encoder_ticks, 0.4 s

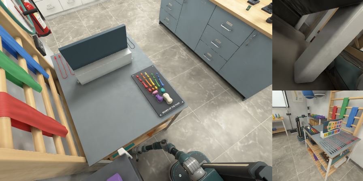R joints -2 41 -6 53 -92 -13 145, 478 -590 -37, 44 -27 -86, 73 -44 52, 48, tips 69 88 87, 34 146 94, 5 157 98, -23 148 93, -49 123 82. Torso joints 18. Base. Camera 385 -397 1692, -25 -42 -88, -84 54 -2
2026,2514,1980,2654,1003,1899,3703,48,69,88,87,34,146,94,5,157,98,-23,148,93,-49,123,82,18,0,0,2048

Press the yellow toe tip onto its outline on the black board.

2048,2514,1964,2633,991,1900,3718,48,69,88,87,35,146,93,5,157,98,-23,148,93,-49,124,82,18,0,0,2048
